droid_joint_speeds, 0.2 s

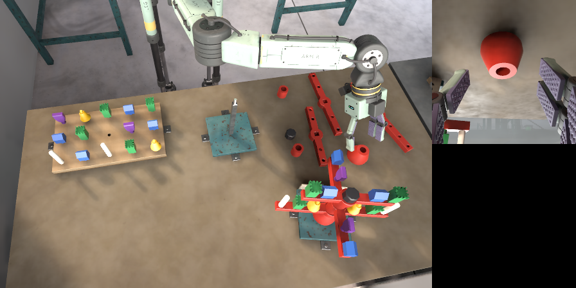R joints -3 104 -89 73 78 -77 61, 803 446 70, 47 20 -86, -31 95 6, 73. Torso joints 585. Camera 1126 -23 776, -45 8 -89, 13 99 2

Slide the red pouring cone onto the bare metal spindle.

[-0.02, -0.14, -0.05, -0.08, -0.11, 0.10, -0.04, 0.39, 0.000]
